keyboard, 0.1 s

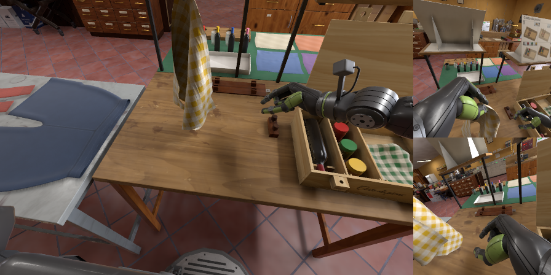R 167 333 396, -81 58 12, 15 1 99, 11, tips 15 28 124, 16 66 126, 6 43 74, -10 40 66, -22 39 60. L -48 85 446, 66 75 -9, -14 0 -99, 0, tips 14 -40 125, 21 -51 126, 6 -45 63, -10 -43 56, -22 -42 51. Base. Head 8 50. Camera 528, 0 77 64, 100 0 0

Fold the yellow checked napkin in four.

-
